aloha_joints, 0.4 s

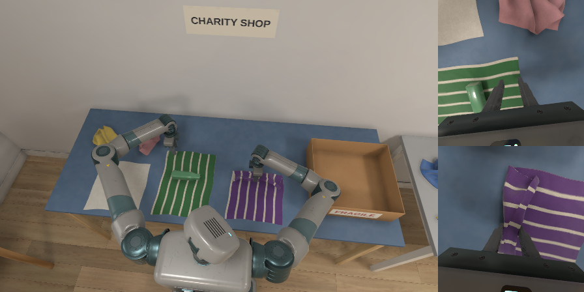R joints 67 38 -77 106 71 -92 -25, 582 -187 858, 2 0 -100, -100 0 -2, 41. L joints 88 40 -99 84 89 -79 -46, 685 289 902, 0 0 -100, 100 0 0, 39. Torso joints 730. Base. Camera -100 -79 2245, 53 7 -85, 11 -99 -2
[1.533, 0.706, -1.730, 1.466, 1.552, -1.381, -0.803, 0.30, 1.168, 0.665, -1.349, 1.846, 1.231, -1.613, -0.439, 0.32, 0.730, 0.000, 0.000, 0.000]

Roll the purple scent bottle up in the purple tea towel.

[1.533, 0.706, -1.730, 1.466, 1.552, -1.381, -0.803, 0.30, 1.137, 0.721, -1.367, 2.020, 1.010, -1.554, -0.329, 0.29, 0.730, 0.000, 0.000, 0.000]
